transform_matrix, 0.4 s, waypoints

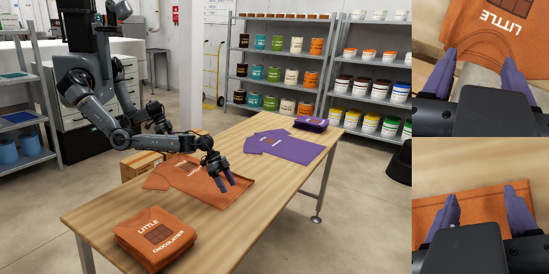R 753 -450 69, 50 -34 -80, -56 -83 0, 59. L 452 -104 95, 44 -18 -88, -38 -92 0, 59. Base. Camera 691 -1452 730, -4 92 -40, 100 5 2
right matrix: 0.660 -0.563 0.497 0.753 -0.450 -0.827 -0.338 -0.450 0.601 -0.001 -0.799 0.069; gripper: 0.059
left matrix: 0.815 -0.381 0.437 0.452 -0.336 -0.925 -0.180 -0.104 0.473 -0.001 -0.881 0.095; gripper: 0.059
base: 0.000 0.000 0.000

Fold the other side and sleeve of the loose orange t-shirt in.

right matrix: 0.656 -0.564 0.502 0.757 -0.447 -0.826 -0.344 -0.455 0.608 0.001 -0.794 0.050
left matrix: 0.754 -0.507 0.418 0.426 -0.441 -0.862 -0.252 -0.182 0.488 0.005 -0.873 0.070
